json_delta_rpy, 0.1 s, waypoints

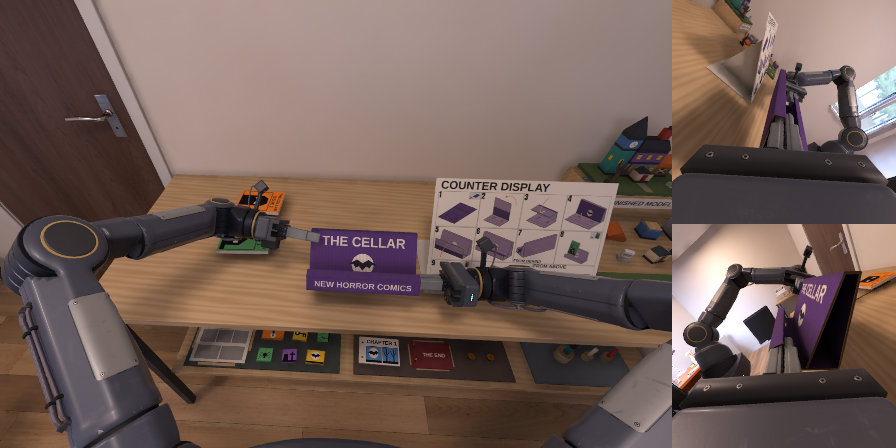R 446 -131 939, -1 100 -1, 90 0 -44, 2. L 528 78 975, -12 -99 -12, -72 0 69, 2. Base. Camera 55 4 1481, 71 4 -70, 6 -100 0

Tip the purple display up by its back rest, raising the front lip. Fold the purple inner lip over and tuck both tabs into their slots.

{"right": {"position": {"x": -4.2, "y": 0.1, "z": 6.5}, "rotation": {"roll": -0.3, "pitch": -12.4, "yaw": 0.8}, "grip": 0.00}, "left": {"position": {"x": 0.8, "y": 0.1, "z": 0.6}, "rotation": {"roll": -0.1, "pitch": -0.8, "yaw": 0.4}, "grip": 0.00}, "base": {"forward": -0.2, "left": 0.1, "turn_left": 0.0}}
